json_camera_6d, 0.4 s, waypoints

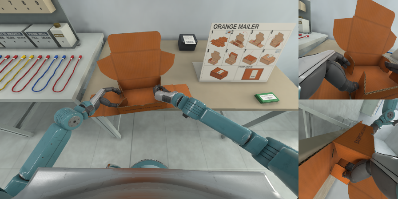R 59 -63 575, -3 -58 81, -100 4 -2, 0, tips 16 40 123, 21 51 125, 6 51 124. L -154 -7 545, 79 11 61, 24 86 -46, 59, tips 15 -10 124, 21 -83 125, 4 -84 125. Base. Head 1 57. Camera 501, 0 -55 -84
{"right": {"position": [0.059, -0.063, 0.575], "rotation": [0.019, 0.811, 0.585, -0.999, 0.036, -0.017], "gripper": 0.000, "thumb": [0.016, 0.040, 0.123], "index": [0.021, 0.051, 0.125], "middle": [0.006, 0.051, 0.124]}, "left": {"position": [-0.154, -0.007, 0.545], "rotation": [0.571, -0.506, -0.646, 0.238, 0.855, -0.460], "gripper": 0.059, "thumb": [0.015, -0.010, 0.124], "index": [0.021, -0.083, 0.125], "middle": [0.004, -0.084, 0.125]}, "base": [0.000, 0.000, 0.000], "head": [0.017, 0.991]}

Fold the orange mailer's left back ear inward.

{"right": {"position": [0.061, -0.060, 0.585], "rotation": [0.012, 0.787, 0.617, -1.000, 0.023, -0.011], "gripper": 0.000, "thumb": [0.021, 0.076, 0.102], "index": [0.019, 0.027, 0.111], "middle": [0.005, 0.040, 0.117]}, "left": {"position": [-0.151, -0.008, 0.547], "rotation": [0.572, -0.506, -0.646, 0.235, 0.855, -0.462], "gripper": 0.059, "thumb": [0.016, -0.010, 0.125], "index": [0.021, -0.083, 0.125], "middle": [0.004, -0.084, 0.126]}, "base": [0.000, 0.000, 0.000], "head": [0.017, 0.991]}
